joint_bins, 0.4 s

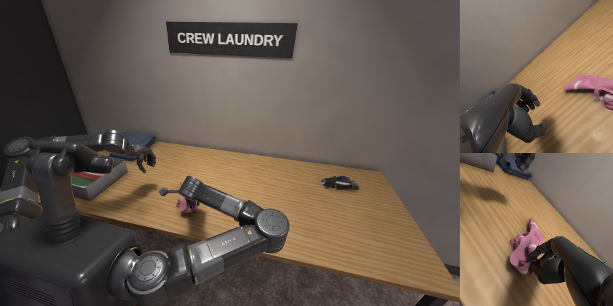R joints 107 55 -88 131 -118 70 -120, 471 -131 67, 6 3 -100, 92 38 7, 0, tips 19 50 120, 31 57 126, 4 50 123, -12 48 122, -28 50 110. L joints 128 44 -98 110 77 -69 62, 549 122 165, 6 -6 -100, -98 17 -7, 37, tips 14 -21 124, 21 -73 126, 4 -74 125, -13 -74 122, -28 -75 109. Torso joints 153. Base. Camera -155 -466 733, 84 22 -50, 27 -96 2

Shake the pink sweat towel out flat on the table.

145 128 137 123 148 124 113 0 128 128 128 128 128 128 128 128 128 128 128 128 128 128 128 123 144 132 123 148 149 109 100 128 128 128 128 128 128 128 128 128 128 128 128 128 128 128 128 128 128 128
